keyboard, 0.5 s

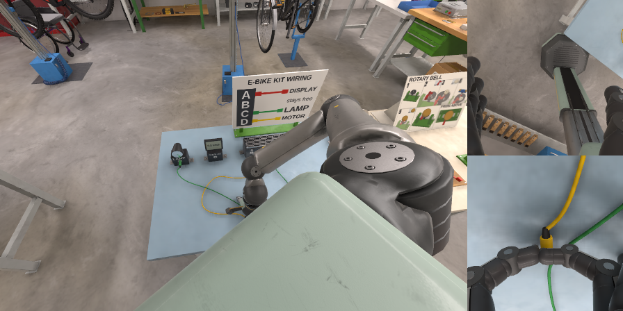R 68 751 236, 0 100 0, -29 0 96, 0, tips 0 -13 129, 23 88 140, 0 1 126, -23 87 140. L -401 245 28, 0 100 0, 78 0 62, 126, tips 0 76 145, 23 -74 147, 0 -74 147, -23 -74 147. Base. Head -38 54. Camera 762, 0 81 59, 100 0 0

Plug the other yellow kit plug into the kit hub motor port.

R> d2 r6 z24 thumb 0 -11 3 index 0 9 -8 middle 0 17 4 ring 0 10 -7 L> d1
